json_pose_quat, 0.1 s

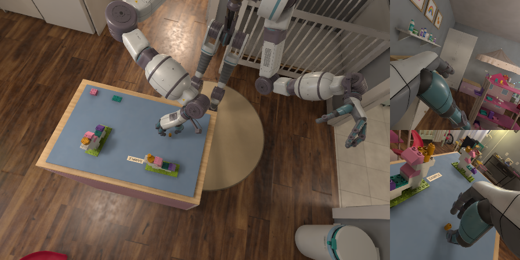R 696 4 70, 0 -1 -100, 48 -88 1, 41, tips 22 27 153, 33 88 155, 9 87 154. L 470 638 322, 79 -43 -43, -60 -69 -41, 119, tips 21 13 152, 30 -130 154, 6 -130 154. Base. Camera 1041 195 1022, -40 -8 -91, -43 90 11
{"right": {"position": [0.696, 0.004, 0.070], "rotation": [0.004, 0.968, 0.249, 0.001], "gripper": 0.041, "thumb": [0.022, 0.027, 0.153], "index": [0.033, 0.088, 0.155], "middle": [0.009, 0.087, 0.154]}, "left": {"position": [0.470, 0.638, 0.322], "rotation": [0.005, 0.749, -0.395, 0.532], "gripper": 0.119, "thumb": [0.021, 0.013, 0.152], "index": [0.030, -0.130, 0.154], "middle": [0.006, -0.130, 0.154]}, "base": [0.000, 0.000, 0.000]}

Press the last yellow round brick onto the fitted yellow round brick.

{"right": {"position": [0.697, 0.005, 0.047], "rotation": [0.003, 0.967, 0.253, 0.003], "gripper": 0.034, "thumb": [0.022, 0.030, 0.153], "index": [0.033, 0.084, 0.155], "middle": [0.009, 0.084, 0.154]}, "left": {"position": [0.470, 0.638, 0.323]}}
